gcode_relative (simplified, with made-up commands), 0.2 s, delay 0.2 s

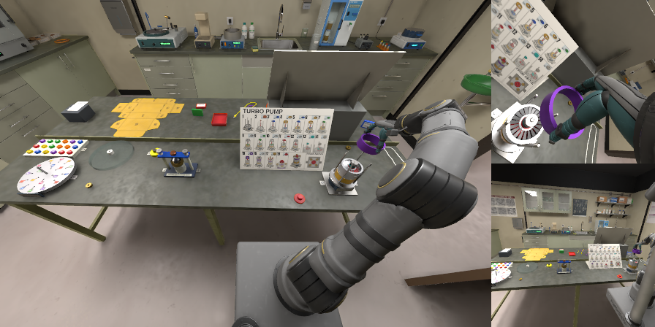R 485 -322 264, 3 1 -100, 100 0 3, 81, tips 12 -11 103, 17 82 105, 3 83 106. Base. Head 0 50. Camera 17 158 688, 64 0 -77, 0 -100 0

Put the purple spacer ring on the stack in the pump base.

G91 G1 X-7.8 Y9.7 Z-13.0 A-0.5 B0.0 C-0.5 S66.2
